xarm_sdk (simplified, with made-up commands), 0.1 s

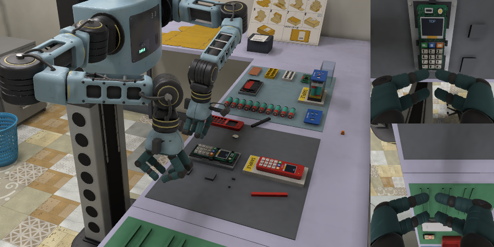R 372 -418 927, 0 -12 -99, 100 0 0, 7, tips 19 -12 110, 19 12 109, -19 12 109, -19 -12 109. L 333 -99 864, -7 -1 -100, 0 -100 1, 8, tips 19 12 109, 19 -12 109, -19 -12 109, -19 12 108. Base. Camera 713 -1099 1492, -34 81 -48, 92 39 0
right.set_servo_cartesian([371.5, -418.3, 927.4, -179.8, 7.1, 90.1])
right.set_gripper_position(57)
right.move_thumb(18.6, -12.0, 109.5)
right.move_index(18.6, 11.7, 109.2)
right.move_middle(-18.6, 11.6, 108.6)
right.move_ring(-18.6, -12.1, 109.2)
left.set_servo_cartesian([332.9, -99.4, 863.9, 179.6, 4.1, -0.1])
left.set_gripper_position(62)
left.move_thumb(18.6, 12.1, 108.9)
left.move_index(18.6, -12.3, 109.4)
left.move_middle(-18.6, -11.8, 108.6)
left.move_ring(-18.6, 11.6, 108.4)
base.move(0.0, 0.0, 0.0)

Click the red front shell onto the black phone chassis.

right.set_servo_cartesian([372.0, -418.3, 927.1, -179.8, 7.2, 90.1])
right.set_gripper_position(60)
right.move_thumb(18.6, -12.8, 109.3)
right.move_index(18.6, 11.8, 109.1)
right.move_middle(-18.6, 11.1, 108.4)
right.move_ring(-18.6, -11.6, 109.0)
left.set_servo_cartesian([330.7, -98.4, 863.8, 179.8, 4.3, -0.1])
left.set_gripper_position(64)
left.move_thumb(18.6, 12.0, 108.8)
left.move_index(18.6, -12.7, 109.4)
left.move_middle(-18.6, -11.9, 108.5)
left.move_ring(-18.6, 11.7, 108.3)
